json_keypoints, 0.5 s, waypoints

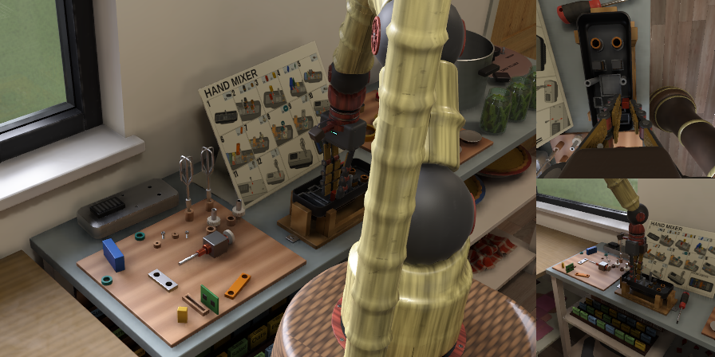R 471 -471 114, 0 0 -100, -100 8 0, 19. Base. Camera -300 695 1038, 53 -64 -55, -75 -66 5
{"arm": {"points": [470.8, -471.3, 233.7, 490.2, -472.7, 113.7, 451.6, -469.7, 113.6]}, "base": [0.0, 0.0, 0.000]}

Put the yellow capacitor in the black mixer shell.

{"arm": {"points": [467.9, -407.6, 253.7, 487.4, -406.7, 133.7, 448.3, -407.8, 133.7]}, "base": [0.1, -0.1, 0.000]}
